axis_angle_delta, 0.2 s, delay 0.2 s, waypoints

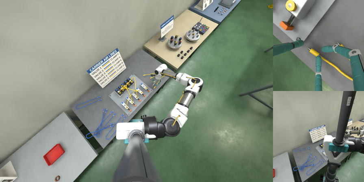R 531 -255 38, -21 15 -97, 78 -57 -26, 39, tips 0 -47 200, 13 8 199, -13 8 199. Base. Head -2 69. Camera 33 -11 1140, 36 -1 -93, -4 -100 0

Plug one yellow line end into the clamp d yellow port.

position: -0.1 -1.1 -0.5; gripper: 3.9; thumb: 0.0 0.0 -0.1; index: 0.0 0.0 0.0; middle: 0.0 0.0 0.0
base: 0.0 0.0 0.0
